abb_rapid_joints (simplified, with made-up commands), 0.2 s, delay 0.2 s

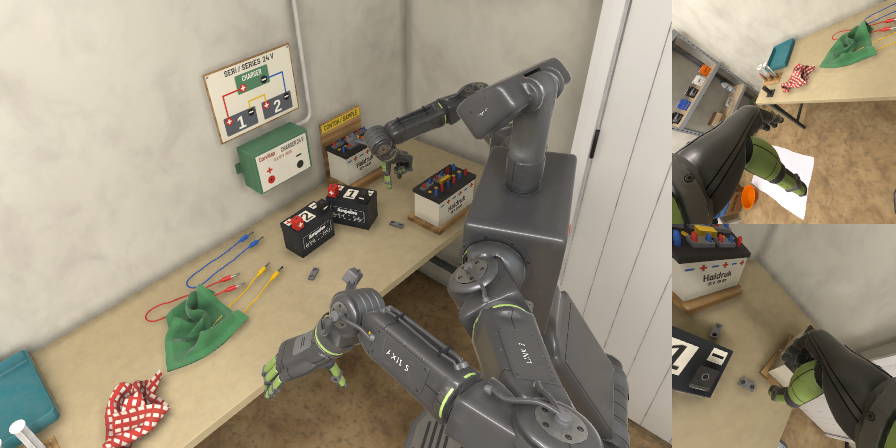R joints 91 64 -100 107 66 -111 142, 414 -414 183, -1 0 -100, -19 -98 0, 29, tips 15 16 125, 15 77 126, 6 44 74, -10 40 66, -21 40 59. L joints 60 118 -49 142 81 -64 52, 298 400 305, -1 1 -100, -96 -29 1, 96, tips 15 12 123, 21 -106 124, 4 -106 125, -13 -107 122, -28 -104 102. Torso joints 447. Base. Camera -21 816 1040, 37 -70 -61, -91 -40 -10
T_ROB_R: MoveAbsJ [91.2,63.7,-100.5,107.4,66.0,-111.5,142.2], v10, fine, tool0;
T_ROB_R: g_MoveTo 29.1;
T_ROB_R: Set_thumb [15.1,16.3,124.7];
T_ROB_R: Set_index [15.2,77.0,125.6];
T_ROB_R: Set_middle [6.2,43.8,74.1];
T_ROB_R: Set_ring [-9.8,40.0,65.6];
T_ROB_R: Set_little [-21.1,39.5,59.1];
T_ROB_L: MoveAbsJ [60.0,118.0,-48.6,141.9,81.1,-63.7,52.3], v10, fine, tool0;
T_ROB_L: g_MoveTo 96.0;
T_ROB_L: Set_thumb [15.0,12.0,123.1];
T_ROB_L: Set_index [21.1,-105.7,124.2];
T_ROB_L: Set_middle [4.0,-106.2,125.3];
T_ROB_L: Set_ring [-12.5,-106.9,121.5];
T_ROB_L: Set_little [-28.1,-104.4,102.2];
Set_torso [447.2];
Set_base [0.0,0.0,0.0];

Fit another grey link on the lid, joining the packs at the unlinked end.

T_ROB_R: MoveAbsJ [84.2,61.6,-105.1,103.7,61.8,-102.5,146.2], v300, fine, tool0;
T_ROB_R: g_MoveTo 28.9;
T_ROB_R: Set_thumb [15.5,16.7,124.5];
T_ROB_R: Set_index [15.3,77.3,125.5];
T_ROB_R: Set_middle [6.1,43.9,74.3];
T_ROB_R: Set_ring [-9.9,40.1,65.0];
T_ROB_R: Set_little [-20.9,39.5,59.1];
T_ROB_L: MoveAbsJ [60.1,118.0,-48.5,141.9,81.2,-63.8,52.3], v10, fine, tool0;
